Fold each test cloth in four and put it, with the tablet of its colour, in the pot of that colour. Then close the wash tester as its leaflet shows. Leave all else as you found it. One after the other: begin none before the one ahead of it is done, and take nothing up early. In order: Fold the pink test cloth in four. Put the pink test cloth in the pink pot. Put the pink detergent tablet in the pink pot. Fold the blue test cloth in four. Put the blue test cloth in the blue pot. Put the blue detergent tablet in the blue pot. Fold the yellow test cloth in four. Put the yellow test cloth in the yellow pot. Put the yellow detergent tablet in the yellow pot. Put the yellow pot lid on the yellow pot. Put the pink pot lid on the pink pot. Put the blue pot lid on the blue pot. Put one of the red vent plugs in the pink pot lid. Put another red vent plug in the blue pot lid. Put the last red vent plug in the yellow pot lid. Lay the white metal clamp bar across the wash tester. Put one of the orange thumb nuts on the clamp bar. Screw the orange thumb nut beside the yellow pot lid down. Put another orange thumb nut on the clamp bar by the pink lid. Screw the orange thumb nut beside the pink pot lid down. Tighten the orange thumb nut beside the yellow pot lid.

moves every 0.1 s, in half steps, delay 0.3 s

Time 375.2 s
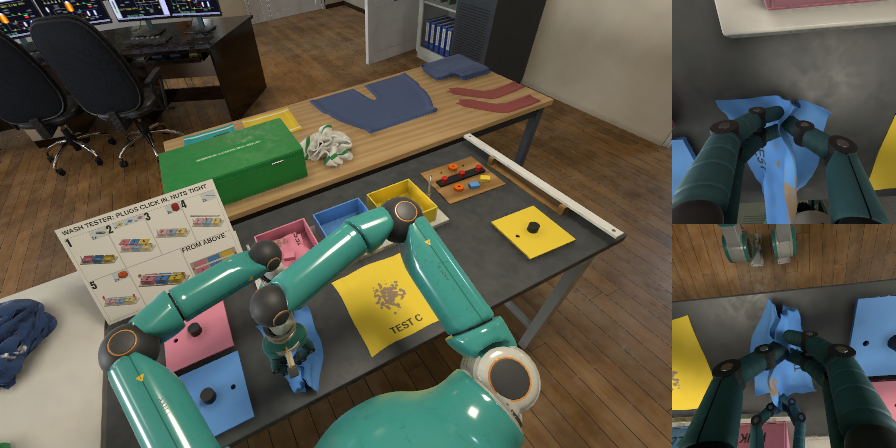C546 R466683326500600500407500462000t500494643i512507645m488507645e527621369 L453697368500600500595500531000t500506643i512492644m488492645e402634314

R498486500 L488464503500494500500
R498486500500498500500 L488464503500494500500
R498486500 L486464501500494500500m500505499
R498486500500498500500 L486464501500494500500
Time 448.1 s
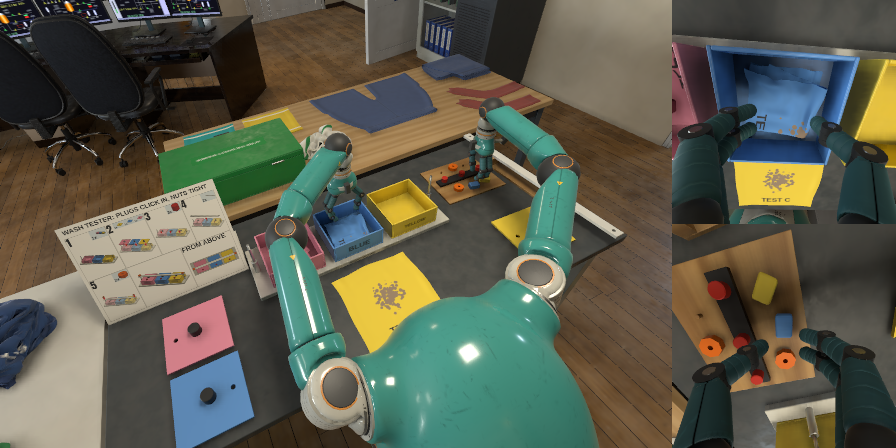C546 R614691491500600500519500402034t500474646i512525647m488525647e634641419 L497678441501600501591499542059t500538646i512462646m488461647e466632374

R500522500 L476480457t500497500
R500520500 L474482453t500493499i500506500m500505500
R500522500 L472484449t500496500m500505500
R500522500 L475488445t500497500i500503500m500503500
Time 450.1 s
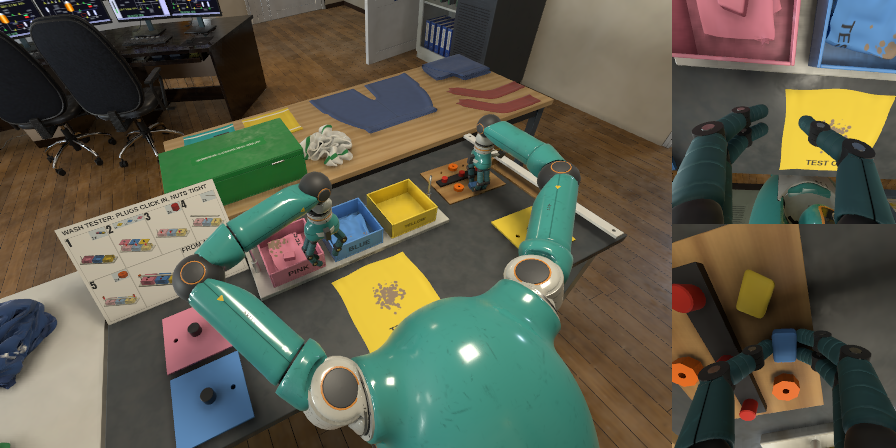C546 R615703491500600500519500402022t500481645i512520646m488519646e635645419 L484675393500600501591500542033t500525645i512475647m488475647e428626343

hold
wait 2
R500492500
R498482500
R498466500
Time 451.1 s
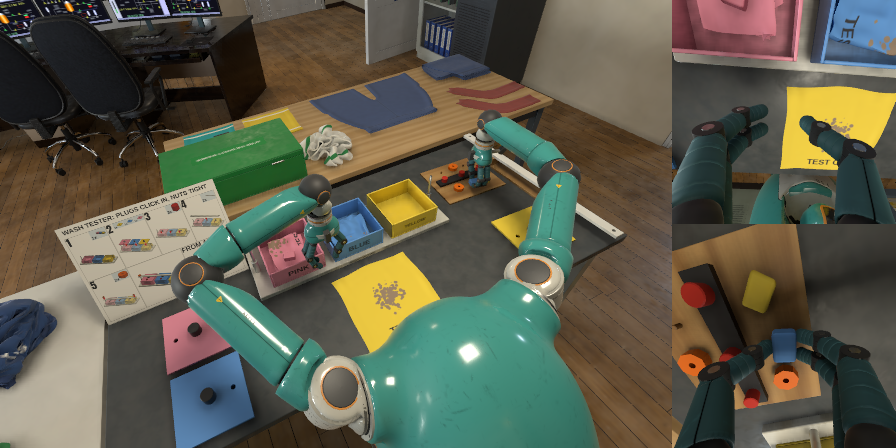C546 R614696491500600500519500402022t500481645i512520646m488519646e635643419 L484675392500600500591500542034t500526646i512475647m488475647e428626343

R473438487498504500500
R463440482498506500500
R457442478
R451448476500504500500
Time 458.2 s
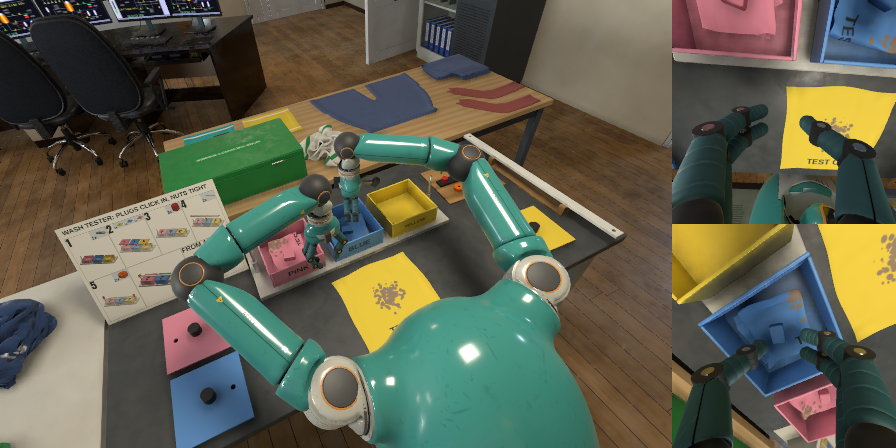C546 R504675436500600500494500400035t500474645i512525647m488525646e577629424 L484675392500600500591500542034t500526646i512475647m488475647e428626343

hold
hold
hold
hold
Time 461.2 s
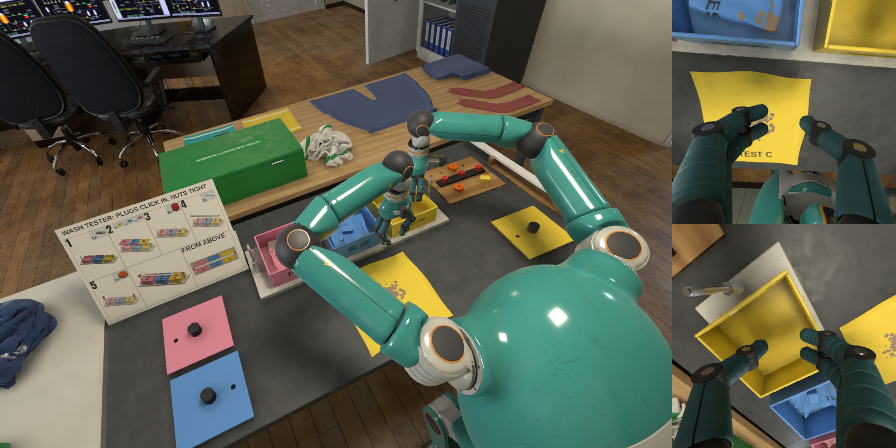C546 R552674452500600500491500400035t500474645i512525647m488526646e625629440 L531675408500600500591500542034t500526646i512475647m488475647e475626360

R503500470500510500500t500504499i500497499m500498499 L494506498
R506502454500514500500t500501500i500499500m500499500 L492508498
R509502442500518500500t500503500i500498500m500498500 L490510498
R507504438498520500500t500500501i500500501m500499501 L490512496
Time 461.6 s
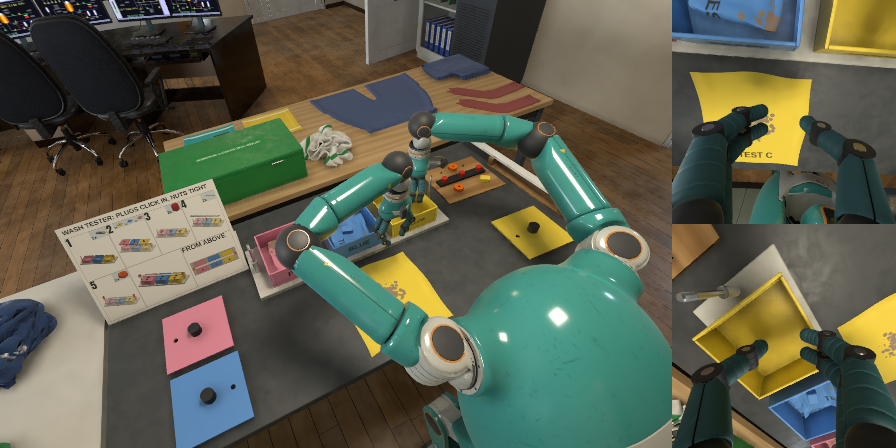C546 R553674448500600500487500401034t500474645i512525646m488525646e626629440 L530676408500600500591500542034t500526646i512475647m488475647e475626359

R505504436498520500500t500503500i500498500m500499500e504486496 L488512495
R503506434498520500500t500500501i500499500m500501500e500484494 L488514497t500499500i500501500m500501500
R503506434500522498500t500499500i500500499m500499500 L488514497i500501500
R501508436500522498500t500499500i500501500 L488512495i500499500
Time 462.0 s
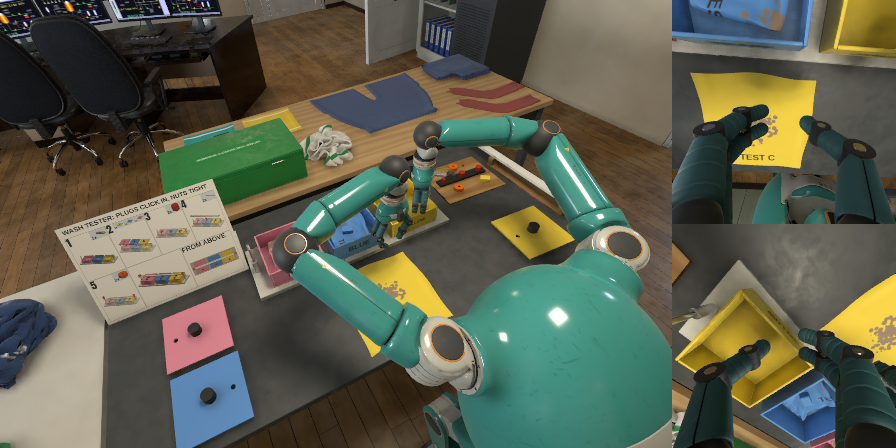C546 R554675435499600500473500404030t500476645i512524647m488524646e628627440 L528678408500600500591500542034t500526646i512475647m488475647e473628358

R499506438498520500500i500501500 L488510497i500499500
R497508438498520500500 L490514498
R495508438498520500500 L490514498
R493508440498520500500e479482487 L488514495i500501500
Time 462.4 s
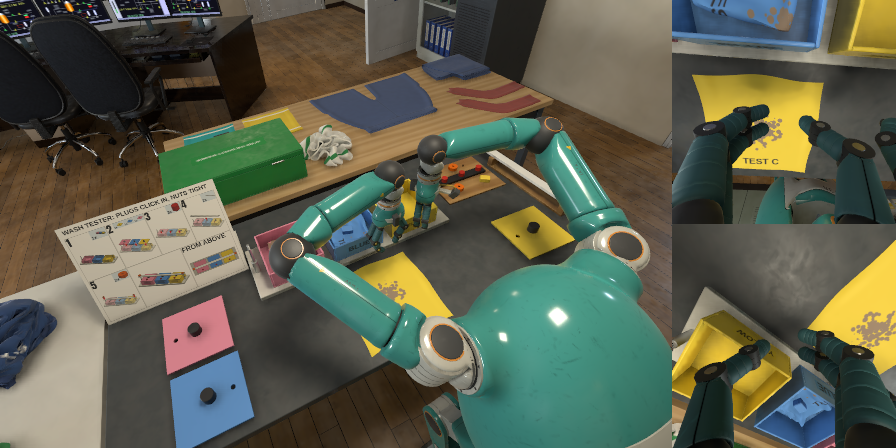C546 R554677421500600500458500409030t500476646i512523646m488523646e627624439 L526681407500600500591500542033t500525645i512475647m488475647e471629356

R493510440500520500500e477484487 L488512495
R491510439500518500500e473488487 L488512495
R489512439498518500500 L488514497
R487512441500518500500 L488514497
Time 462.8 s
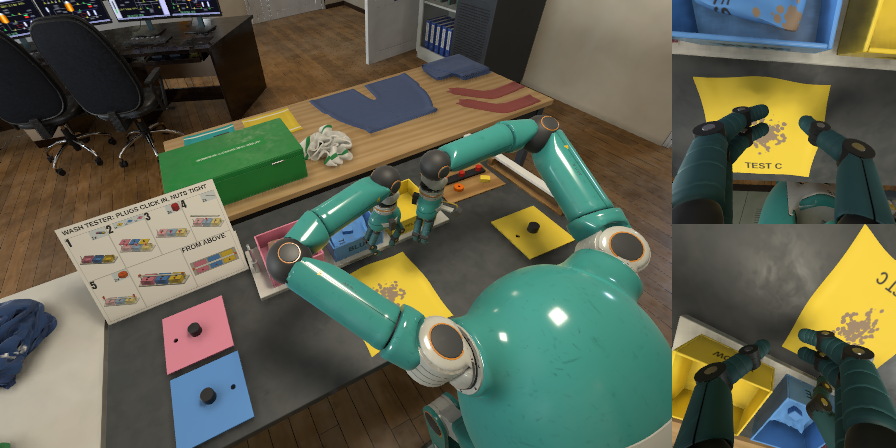C546 R553679407500600500444500417030t500476646i512524646m488523646e622621436 L523684406500600500591500542032t500525645i512476647m488475647e470631354

R487514439500518500500 L488512497
R485516439498518500500 L488512495t500499500i500501500m500501500
R483516441498518500500 L490514496
R481518441500518500500e457488472 L490514498
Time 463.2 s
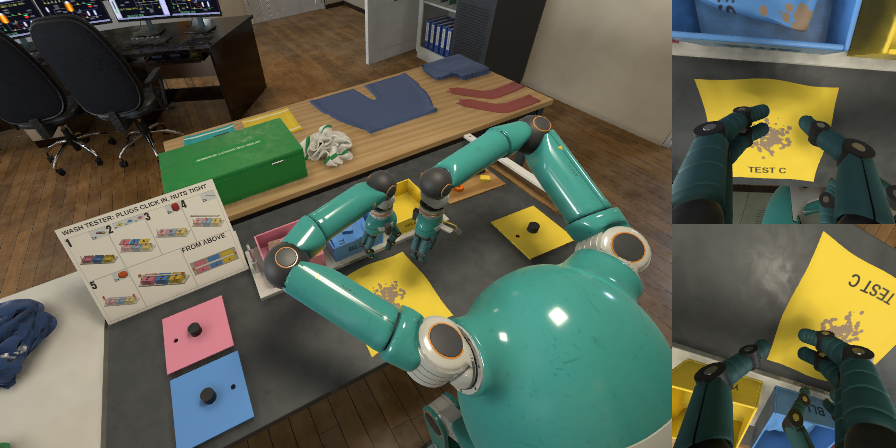C546 R550682394500600501433500425030t500476646i512524646m488523646e614620433 L521687406500600500591500542032t500525645i512476647m488475647e468632352

R479518441500518500500e455488468 L488512497
R477518441500518500500e453494468 L488512495
R477520441500518500500e454496466 L488512495
R475520443500520500500 L488512497
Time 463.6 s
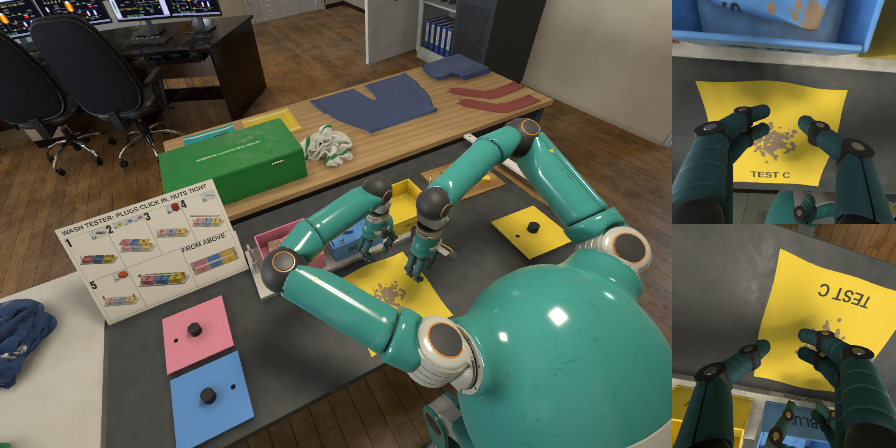C546 R546686381500600500424500435030t500476646i512524646m488523646e605618427 L518690405500600500591500542030t500524645i512477647m488476647e467634351

R473522443498520500500 L490514498
R473522445500518502500 L490514498
R472520449500516502500 L490512498
R476518457500514500500 L490508498
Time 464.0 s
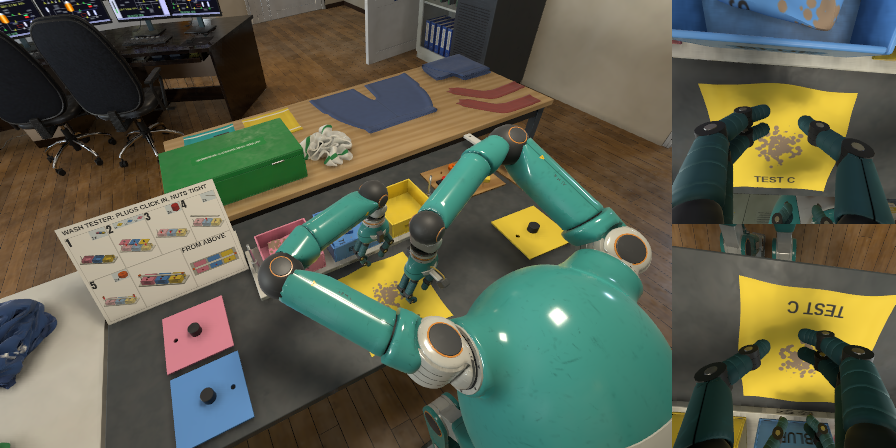C546 R541690368501600500415501447030t500476646i512524646m488523646e594617419 L516693404500600500591500542030t500524645i512477647m488476647e466635349

R483514469498510500500 L494506498
R489508481 L496504498
R494502492500502500500
hold
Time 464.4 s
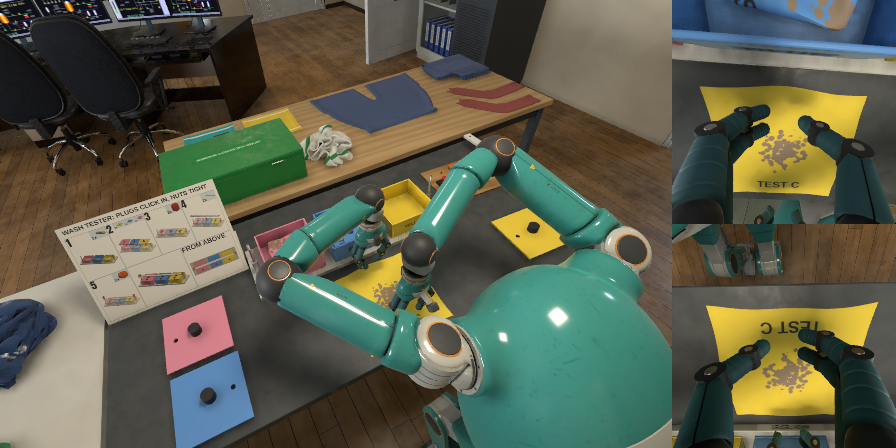C546 R536694359500600500410500457030t500476646i512524646m488523646e586619411 L514695403500600500591500542030t500524645i512477647m488476647e465636347

hold
hold
R500512500500500502500t500499500m500501500e498500498 L500512502
R498522498e496504498 L500522502t500501500i500499500
R498526498e496506500 L502526502
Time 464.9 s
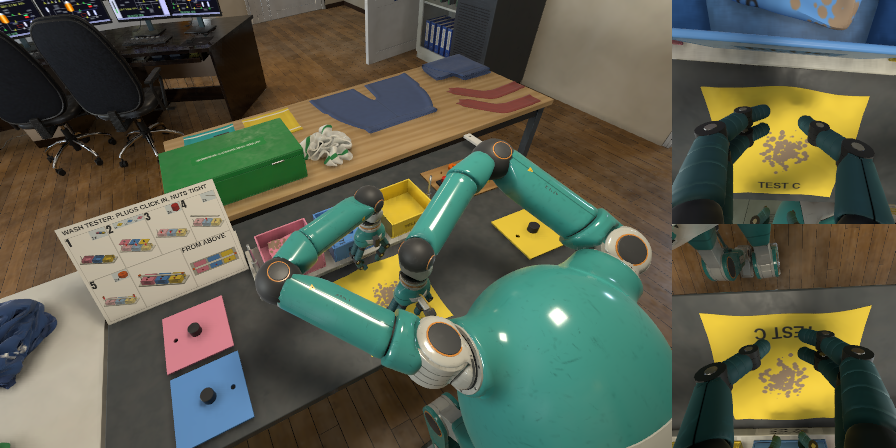C546 R535695358500600500409501458030t500476646i512524646m488523646e585619410 L514695403500600500591500542030t500524645i512477647m488476647e465636347

R498526498t500499500i500501500m500501500 L502526502m500499500
R496526498498500502500 L500526502498500502500i500499500
R496526498 L500526500
R500522500 L500522502
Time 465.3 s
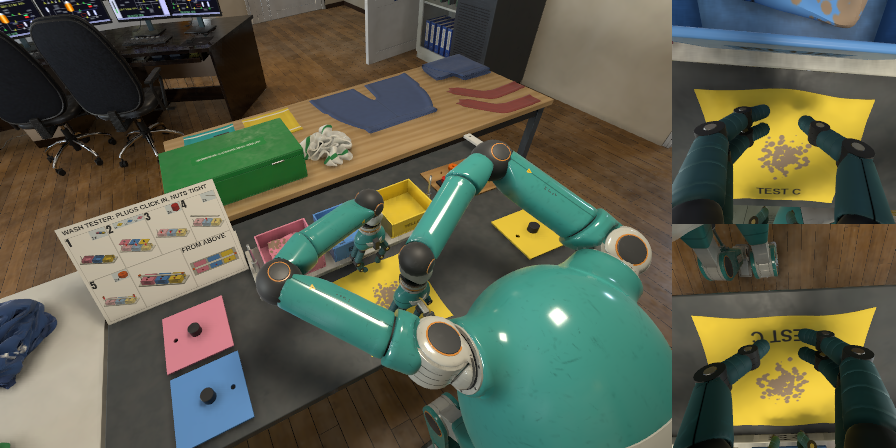C546 R535699358500600500409500458032t500475646i512524646m488524646e584620410 L514699404500600500591500542031t500525645i512476647m488476647e464639348

R500518500 L500518500
R500514498 L500514500
R500512500 L500510500
L500506500
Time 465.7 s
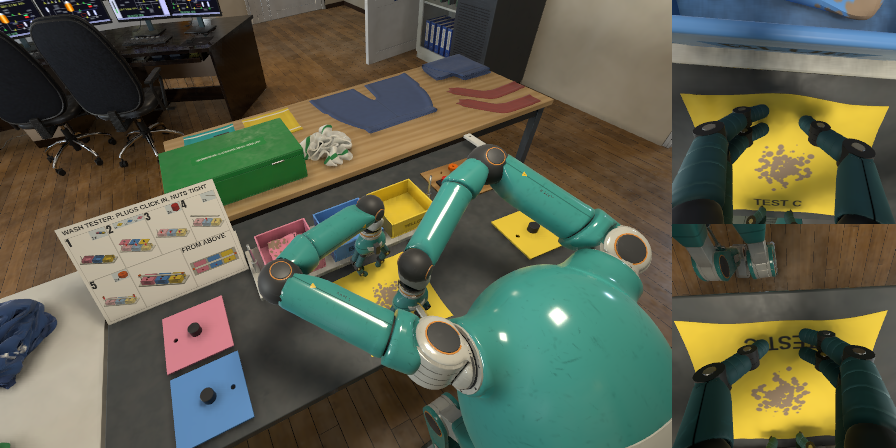C546 R534704357499600499409499458033t500474646i512524646m488524646e583623410 L514705404499600499591501542032t500525645i512476647m488475647e464641349

Lt500501500
Lt500500501m500501500
Rt500504499i500497499m500497499 Lt500496499i500503499m500504499
Rt500509498i500493499m500494499 Lt500492498i500506499m500507499
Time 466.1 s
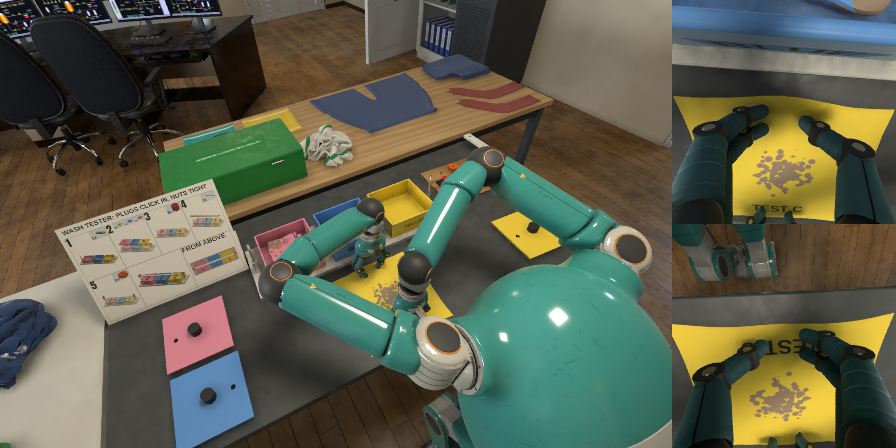C546 R534706357499600499409499458033t500475645i512524646m488524646e582624410 L514706404499600500591501542032t500525645i512475646m488475647e464641349

Rt500511497i500492498m500492498 Lt500489497i500509498m500509498
Ri500493499m500493499 Lt500492498
R500502500t500504499 Lt500497500i500503500m500503500
Rt500500501i500499500m500499500
Rt500498502 Lt500502501m500499501
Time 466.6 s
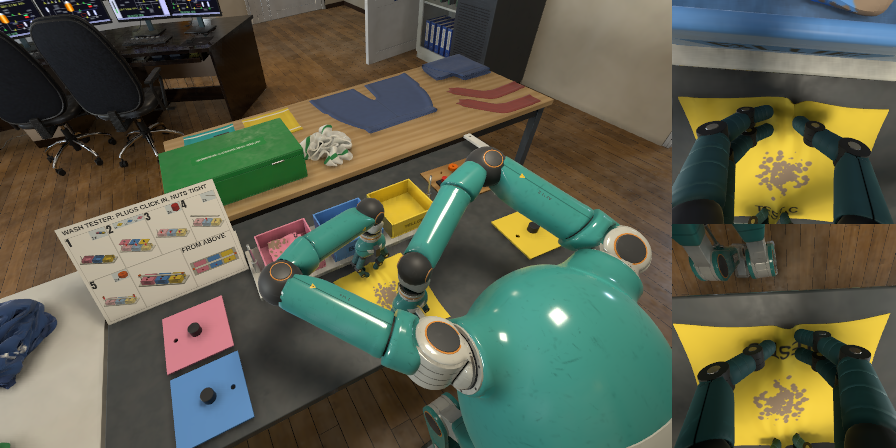C546 R534706357499600499409499458016t500485643i512517645m488517645e582624410 L514706404499600499591501542014t500515643i512483645m488483645e464641349

Rt500496502i500503501m500503501 Lt500504502i500497502m500497501
Rt500493502i500505502m500505502 Lt500507502i500495502m500495501
Rt500492502i500505502m500505502 Lt500507502m500494501
Rt500492502i500505501m500504501 Lt500507501i500495501
Rt500494502i500504501m500504501 Lt500506501i500495501
Ri500502501m500502501 Lt500504501i500497501m500500501
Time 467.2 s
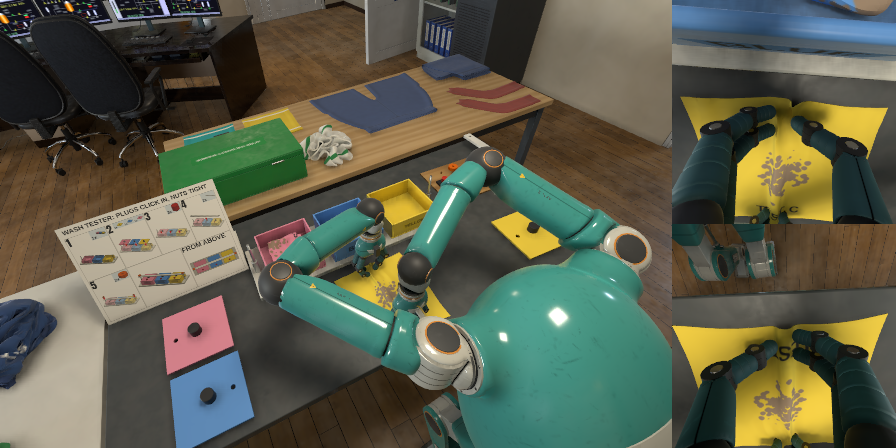C546 R534706357499600499409499458019t500482644i512518646m488518646e582624410 L514706404499600499591501542019t500518644i512482646m488481646e464641349

Lt500502501
Lt500496499i500503499m500503499
Lt500491498i500506499m500506498
Lt500489497i500508498m500507498
Lm500506499
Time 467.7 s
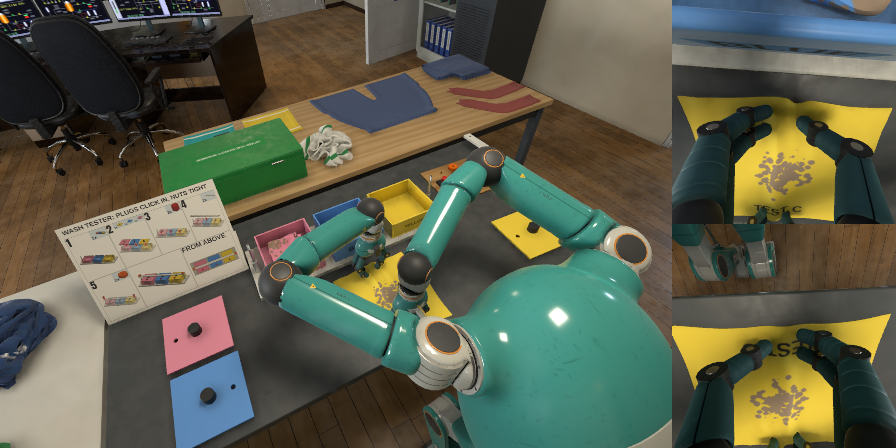C546 R534706357499600499409499458026t500478645i512521647m488521647e582624410 L514706404499600500591501542026t500522645i512479646m488479647e464641349

Rt500501500i500498499m500497499 Lt500495499i500505499m500505499
Rt500506498i500494498m500494498 Lt500499500i500502500m500502500
Rt500510496i500491497m500491497 Lt500502501i500500501m500500501
Rt500510497i500492498 Lt500503502m500499501
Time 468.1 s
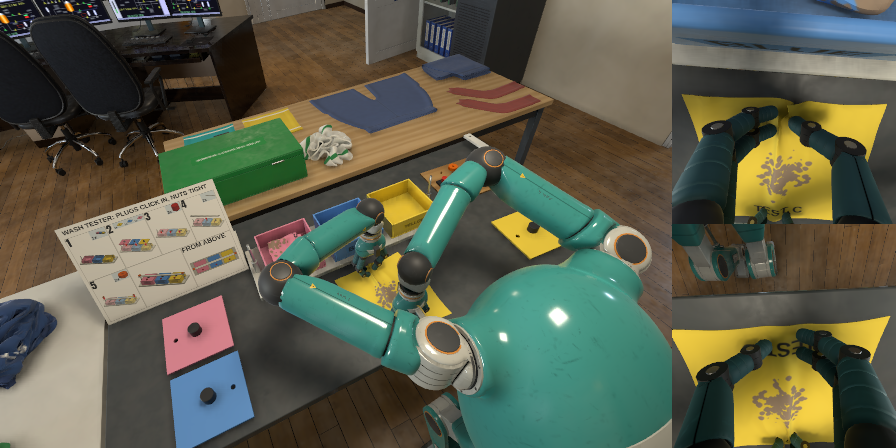C546 R534706357499600499409499458026t500478645i512521647m488521647e582624410 L514706404499600499591501542008t500512642i512487644m488486645e464641349

Rm500495499 Lt500503502i500498502m500498501
Rt500502500i500498500m500498500
Lt500502501m500498501
Rt500499502i500500501m500500501 Lt500503501i500497501m500498501
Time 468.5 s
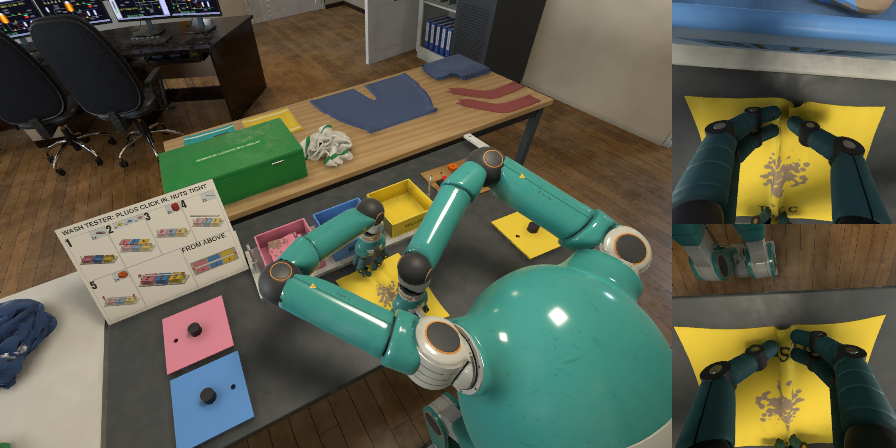C546 R534706357499600499409499458009t500488642i512513644m488513644e582624410 L514706404499600499591501542008t500513643i512488645m488487645e464641349

Rt500502500i500498500m500497500 Lt500504501i500496501m500498501
Rt500503500i500497500
Rt500505499i500495499m500495499 Lt500500501i500500501m500501500
Rt500504499 Lt500495499i500504499m500503499
Rt500502500i500499500m500497499 Lt500491497i500506498m500506498
Rt500500501i500501501m500498500 Lt500492497i500506498m500506498
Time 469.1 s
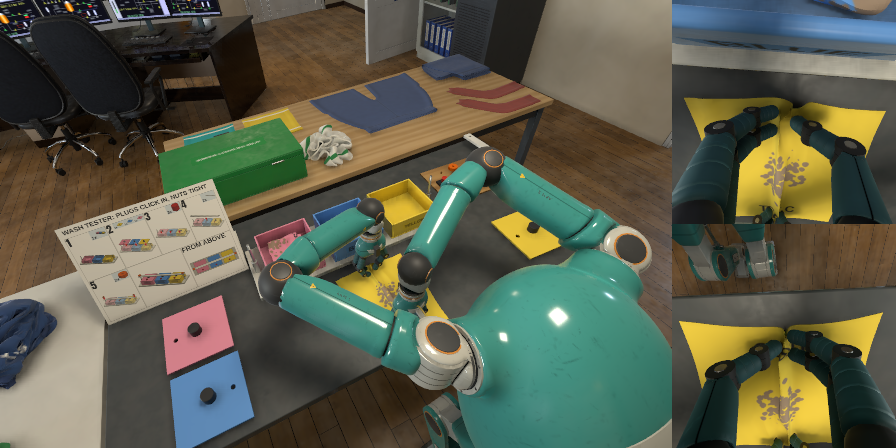C546 R534706357499600499409499458004t500490643i512510645m488512645e582624410 L514706404499600499591501542012t500515644i512486646m488486646e464641349

Lt500494498i500505499m500505499
Rt500498501i500503501m500499500 Lm500504499
Rt500499501i500502501m500501500 Lt500497499i500503499
Rt500503499i500498500m500497499 Lt500497499i500504499m500503499
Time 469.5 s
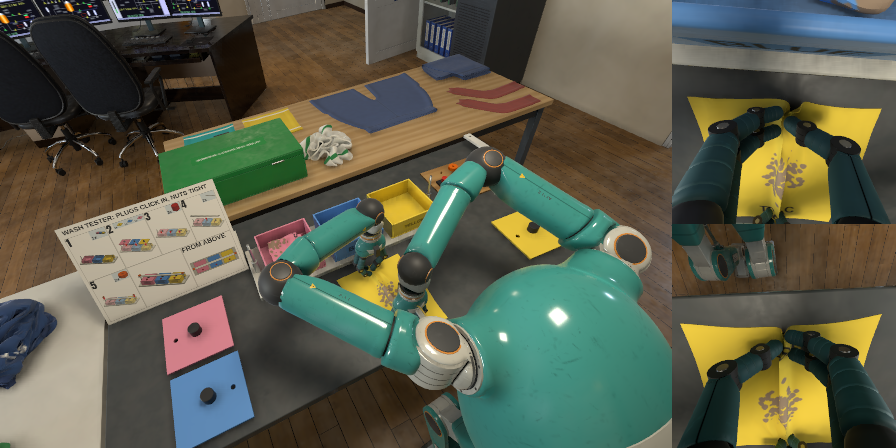C546 R534706357499600499409499458004t500490644i512509645m488512646e582624410 L514706404499600499591501542000t500507642i512492644m488491644e464641349

Rt500507497i500495498m500494498
Rt500508497i500494498m500493498
Lm500503499
Lt500497499
Ri500496499m500493498
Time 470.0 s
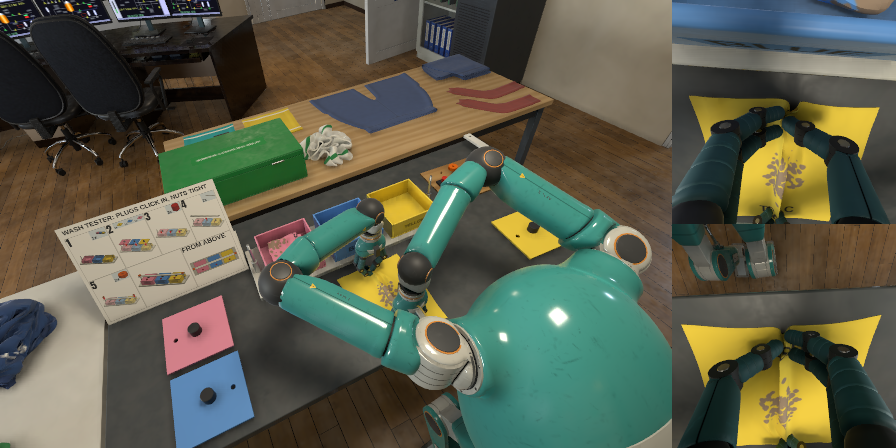C546 R534706357499600499409499458001t500492643i512508644m488512646e582624410 L514706404499600499591501542000t500507642i512493644m488492644e464641349

hold
Rt500505498m500495498 Lm500504499
Ri500495498 Li500504499
hold
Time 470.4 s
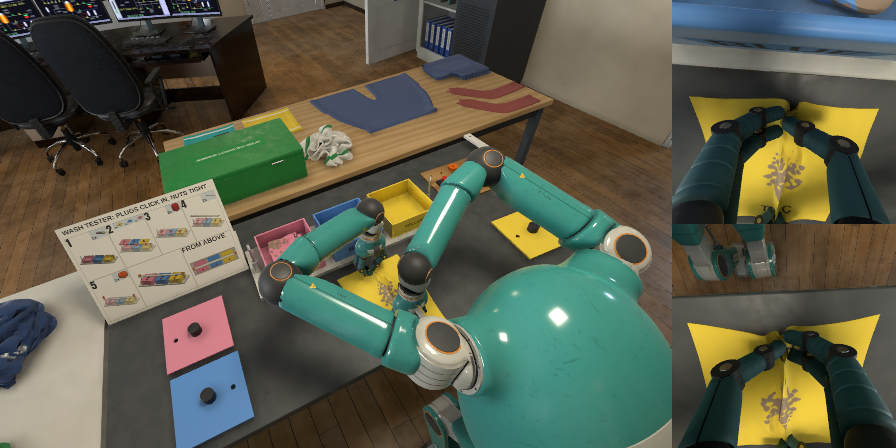C546 R534706357499600499409499458000t500494643i512508645m488508645e582624410 L514706404499600499591501542000t500506642i512493645m488492645e464641349

Lt500496499
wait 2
Li500505499m500504499
hold
Li500505498
Lt500495498m500505498
Li500505498
R500500500 L500502500
R500496500 L500498500
R500488500 L500490500e500488496
R500478500502500498500 L500480500502500498500
R500470498 L500470502
R498466498 L498466502
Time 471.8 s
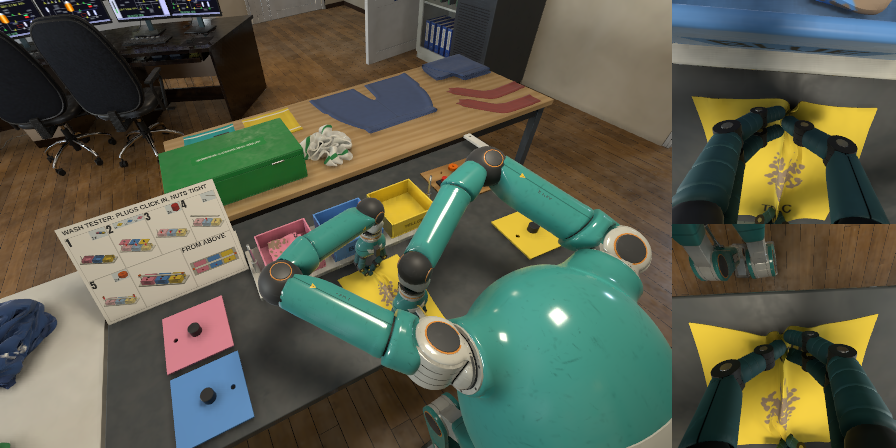C546 R534705357499600499409499458000t500494643i512508645m488508645e583624411 L514705404499600499591501542000t500506643i512493645m488493645e465640349

R498464500e508480496 L498464502
R500464500e508480496 L500464500
R500464500e508482496 L500464500
R500464500e508482496 L500464502
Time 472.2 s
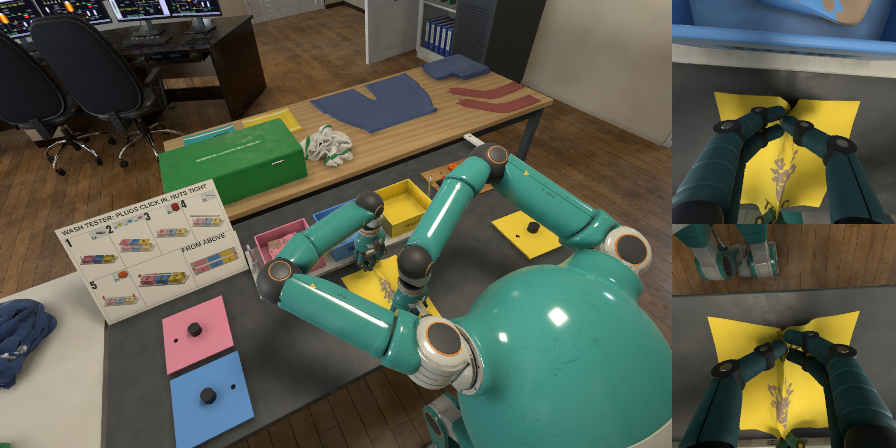C546 R534698357500600500409500458000t500494643i512508645m488508645e584620410 L514698404500600500591500542000t500506643i512493645m488494645e465637348

R500464500 L500464500
R500462500 L500462500
R500464500 L500464500
R500464500 L498464502
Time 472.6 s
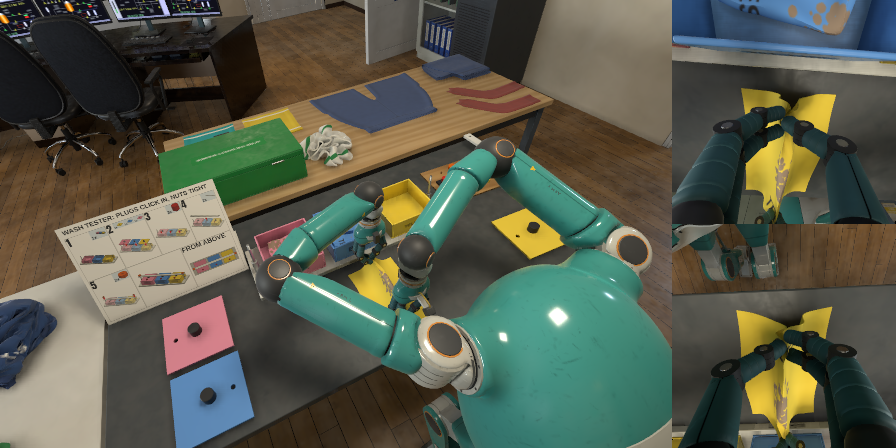C546 R534690357500600500409500458000t500494643i512508645m488508645e586616409 L514690404500600500591500542000t500506643i512493645m488494645e465634347

R500464500e502502504 L498464500
R500464500e500508506 L500464500
R500466500 L500466500
R500470500 L500470500
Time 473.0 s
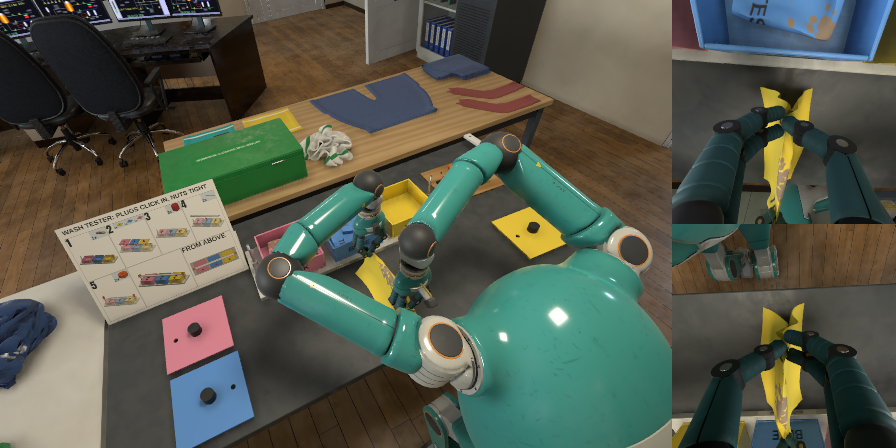C546 R534682357500600500409500458000t500494643i512508645m488508645e587614409 L513682404500600500591500542000t500506643i512493645m488494645e466631347

R500476500 L500476500
R500484500 L500486502
R500492500 L500494502
hold
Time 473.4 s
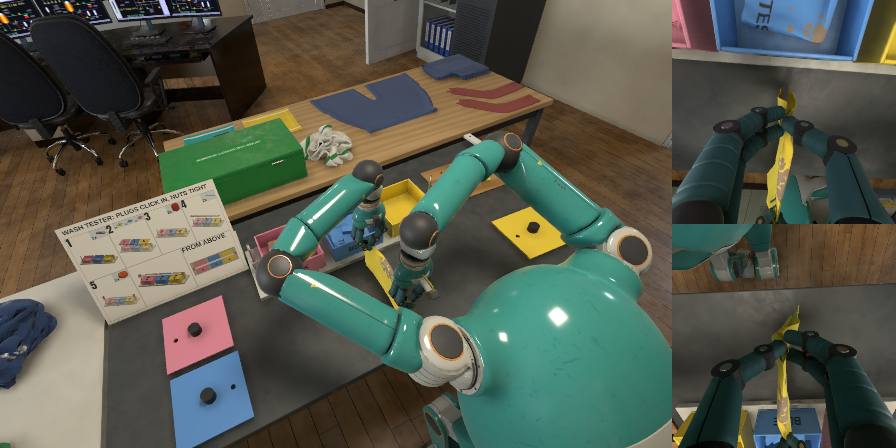C546 R534675357500600500409500458000t500494643i512508645m488508645e588614410 L513676404500600500591500542000t500506643i512493645m488494645e467629347

L500498500
hold
hold
hold
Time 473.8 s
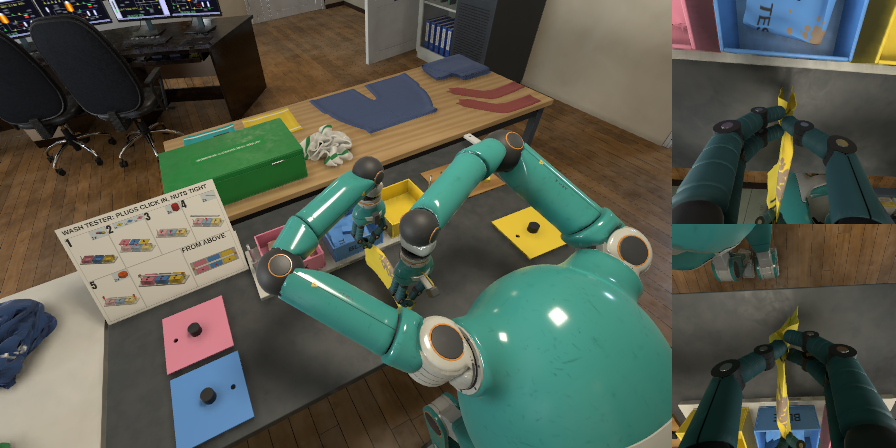C546 R534674357500600500409500458000t500494643i512508645m488508645e588613409 L513675404500600500591500542000t500506643i512493645m488494645e467629347

hold
hold
R502504500 L502504500
R504508502 L504510502
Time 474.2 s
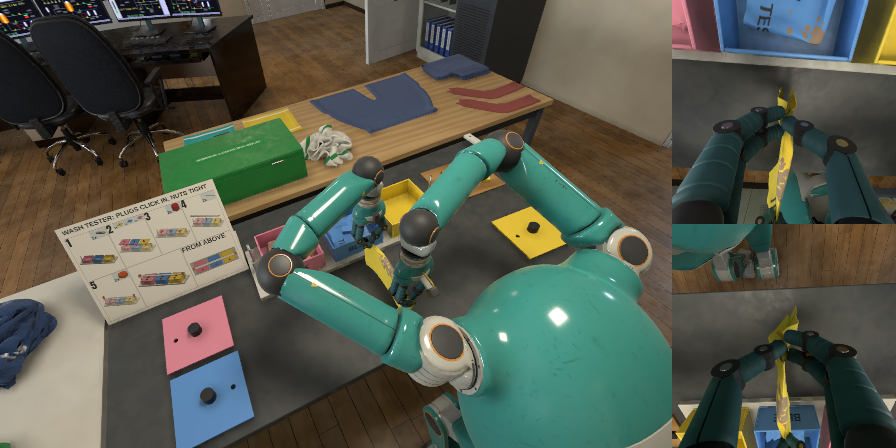C546 R534674357500600500409500458000t500494643i512508645m488508645e588613409 L514675404500600500591500542000t500506643i512493645m488494645e467629347

R510516504 L508518504
R514522507 L514524507
R520528509 L520528509
R523530511 L522530511e507504518
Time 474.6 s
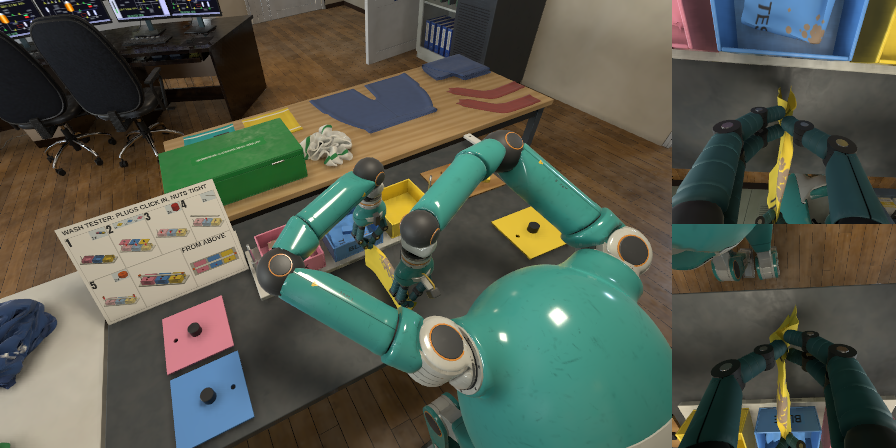C546 R535676358500600500409500458000t500494643i512508645m488508645e589614410 L514677404500600500591500542000t500506643i512493645m488494645e467629348

R525530511 L523530511e507504518
R525530511 L525530511e509504520
R525528511 L525530513e509512524
R527528511 L525528513e511512527
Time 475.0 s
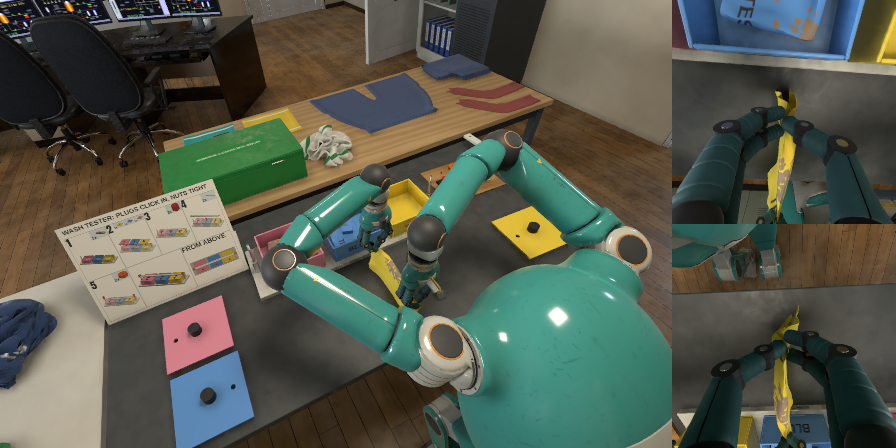C546 R540682360500600500409500458000t500494643i512508645m488508645e591616415 L519683407500600500591500542000t500506643i512493645m488494645e469631352

R527528513 L527528513e513510527
R527528511 L529528513
R529526513 L529526513
R529524513e517504517 L529524513
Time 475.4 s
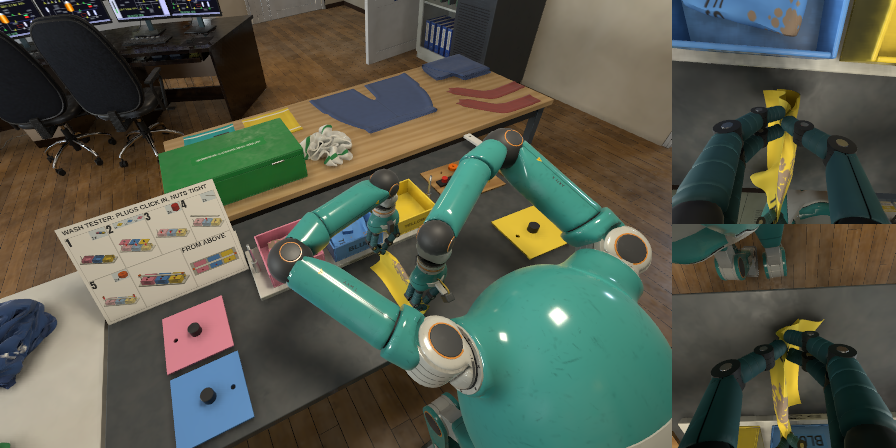C546 R546689363500600500409500458000t500494643i512508645m488508645e594618419 L525689409500600500591500542000t500506643i512493645m488494645e471633358

R529526513e517502515 L529524513
R529524513 L529524515
R531524514 L529524515
R531524514 L531524516
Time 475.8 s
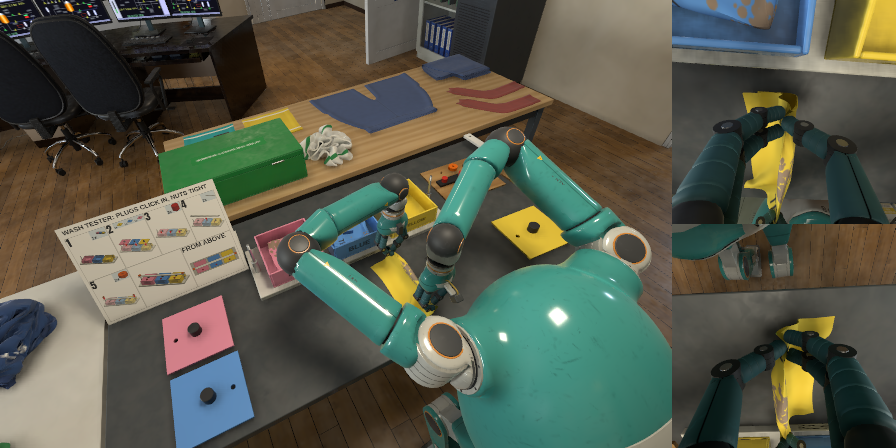C546 R552694366499600500409500458000t500494643i512508645m488508645e598619423 L531695412499600500591501542000t500506643i512493645m488494645e475635364

R531522514 L531522514
R531520514 L531520514
R533518514 L531518516
R533516516 L533516516
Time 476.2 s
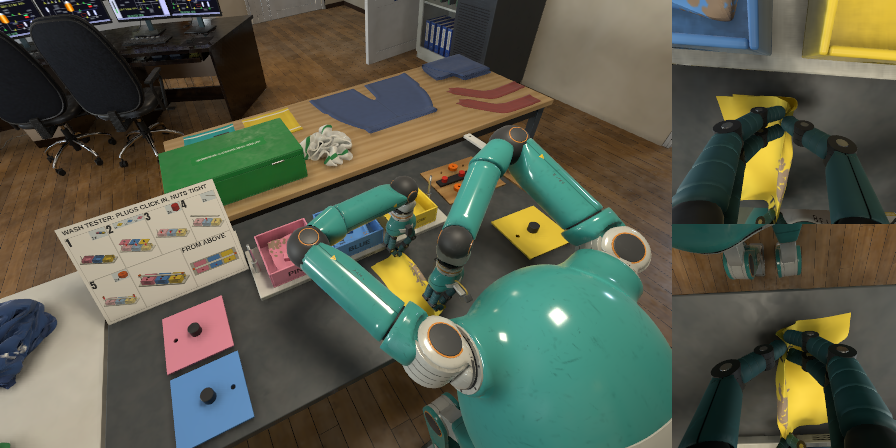C546 R559700369499600500409500458000t500494643i512508645m488508645e602622427 L538700415500600500591500542000t500506643i512493645m488494645e479638370

R531512516 L531514516
R529510511 L527510513
R520506509 L518506509
R512504505 L510502506m500504499
